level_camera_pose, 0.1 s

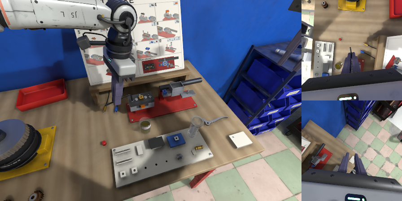R 346 193 304, 18 96 19, 70 0 -71, 22. L -119 362 329, -19 97 -13, -51 2 86, 4. Base. Head 0 48. Camera 481, 0 74 67, 100 0 0
R587548326518596519570500429022 L470590332481597487449502586004 B500500500 E500500

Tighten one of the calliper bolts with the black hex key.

R586548326518597519570500429022 L470591334480597490452499588000
